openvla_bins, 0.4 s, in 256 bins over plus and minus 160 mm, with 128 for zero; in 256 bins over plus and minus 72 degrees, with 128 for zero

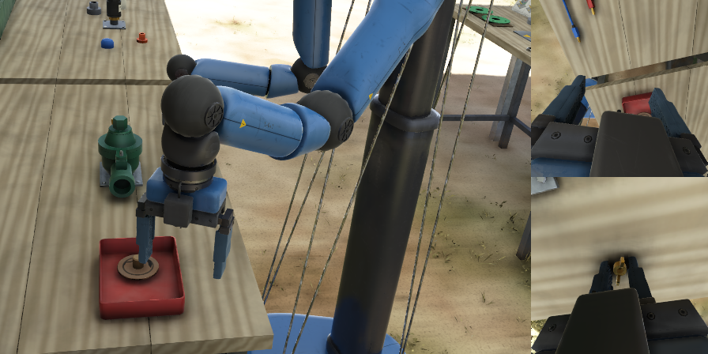R -227 -70 1748, -9 87 48, -20 -49 85, 26. L -113 111 906, -11 88 46, -98 -19 12, 94. Camera 810, 9 -87 -48

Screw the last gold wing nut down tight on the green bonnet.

128 128 128 128 128 128 0 128 128 128 128 128 128 255
